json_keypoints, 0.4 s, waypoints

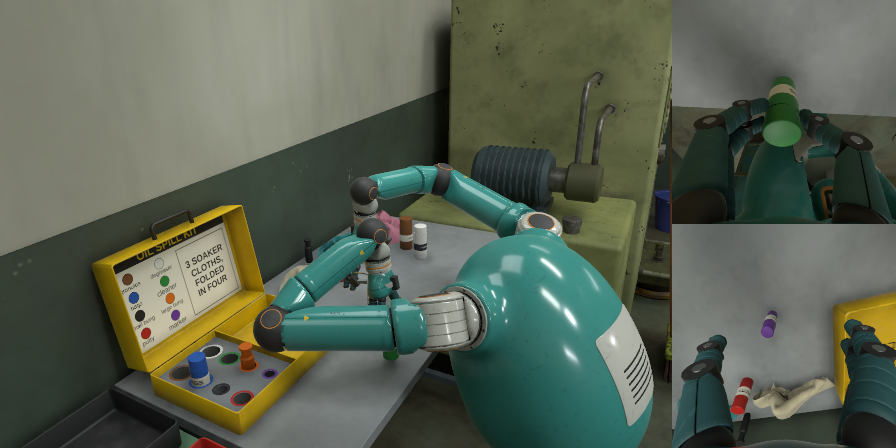R 439 20 990, 0 0 -100, 0 100 0, 126, tips 0 -75 146, 12 74 147, -12 74 147. L 267 151 953, -17 -2 -99, 17 -99 0, 31, tips 0 24 145, 12 -24 146, -12 -24 146. Base. Camera -382 1005 1643, 64 -68 -37, -74 -67 -6
{"right": {"points": [439.3, 20.2, 1109.7, 439.1, -52.8, 989.6, 439.4, 93.3, 989.7], "thumb": [0.0, -74.9, 145.6], "index": [11.5, 73.6, 146.7], "middle": [-11.5, 73.6, 146.7]}, "left": {"points": [287.2, 153.8, 1071.5, 271.5, 125.9, 953.2, 263.0, 175.9, 953.3], "thumb": [0.0, 23.7, 144.9], "index": [11.5, -24.2, 146.3], "middle": [-11.5, -24.0, 146.4]}, "base": [0.0, 0.0, 0.000]}

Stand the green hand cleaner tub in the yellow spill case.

{"right": {"points": [439.1, 20.2, 1109.5, 438.9, -52.8, 989.5, 439.2, 93.3, 989.5]}, "left": {"points": [309.6, 175.7, 1122.8, 292.4, 155.0, 1004.5, 286.4, 190.3, 1004.6], "thumb": [0.0, 8.4, 139.9], "index": [11.5, -11.3, 142.4], "middle": [-11.5, -11.1, 142.5]}}
